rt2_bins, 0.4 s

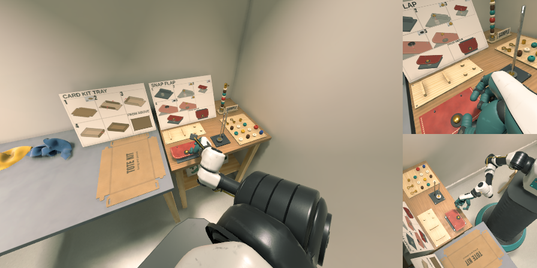R 387 -367 901, 67 19 -72, 27 -96 0, 13, tips 18 27 106, 17 67 108, 6 43 74, -10 40 66, -22 39 59. Base. Head -47 43. Camera 68 -65 1434, 47 -53 -71, -73 -68 3

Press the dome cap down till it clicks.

0 128 128 128 128 128 128 232 147 140 129 127 144 133 128 132 143 128 128 136 128 127 130 128 128 128 128 128
